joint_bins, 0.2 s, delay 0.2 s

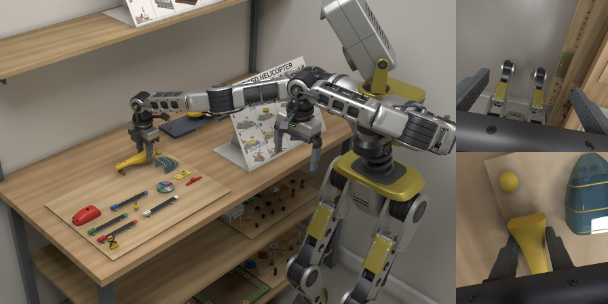R joints 87 27 110 44 79 75 109, 417 -632 37, 0 0 -100, -2 100 0, 35. L joints 119 13 -90 85 117 -98 74, 403 2 322, 0 0 -100, 0 -100 0, 110. Torso joints 384. Base. Camera 1505 817 1200, -61 -59 -54, -70 71 2

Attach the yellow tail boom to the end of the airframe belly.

139 126 123 147 126 131 113 59 128 128 128 128 128 128 128 255 128 128 128 128
